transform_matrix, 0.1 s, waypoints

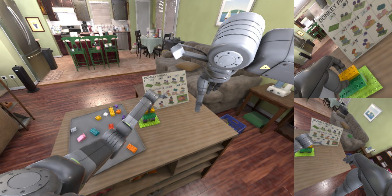R 438 6 427, 0 0 -100, 100 0 0, 96, tips 15 -12 123, 21 106 124, 4 106 125, -13 107 122, -28 104 102. L 627 294 105, 0 0 -100, -74 -67 0, 25, tips 15 -26 124, 24 -66 125, 4 -65 125, -10 -43 56, -22 -42 51. Base. Camera 73 38 660, 73 35 -59, 43 -90 0
right matrix: 0.001 1.000 -0.003 0.438 1.000 -0.001 -0.001 0.006 -0.001 -0.003 -1.000 0.427; gripper: 0.096; thumb: 0.015 -0.012 0.123; index: 0.021 0.106 0.124; middle: 0.004 0.106 0.125; ring: -0.013 0.107 0.122; little: -0.028 0.104 0.102
left matrix: 0.669 -0.743 0.004 0.627 -0.743 -0.669 0.000 0.294 0.003 -0.003 -1.000 0.105; gripper: 0.025; thumb: 0.015 -0.026 0.124; index: 0.024 -0.066 0.125; middle: 0.004 -0.065 0.125; ring: -0.010 -0.043 0.056; little: -0.022 -0.042 0.051
base: 0.000 0.000 0.000

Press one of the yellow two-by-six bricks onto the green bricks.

right matrix: 0.001 1.000 -0.002 0.438 1.000 -0.001 -0.002 0.006 -0.002 -0.002 -1.000 0.427
left matrix: 0.667 -0.745 -0.001 0.625 -0.745 -0.667 -0.002 0.294 0.001 0.002 -1.000 0.102; gripper: 0.011; thumb: 0.021 -0.069 0.103; index: 0.021 -0.043 0.116; middle: 0.005 -0.044 0.115
